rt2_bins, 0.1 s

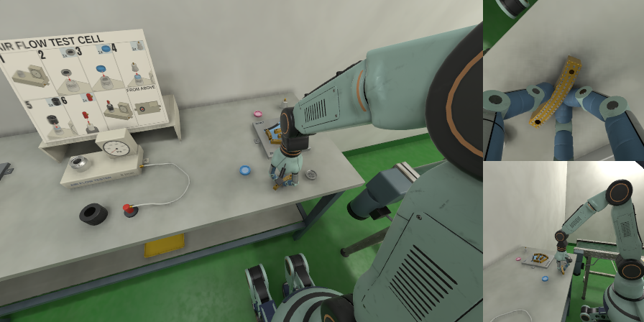R 352 -23 836, -1 0 -100, 93 38 -1, 6, tips 0 -19 146, 6 4 145, -6 4 146. Base. Head -14 52. Camera 63 192 1364, 60 -15 -79, -24 -97 0

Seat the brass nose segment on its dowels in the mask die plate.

0 129 128 135 128 128 119 249 128 128 128 128 128 128 128 128 128 128 128 128 128 128
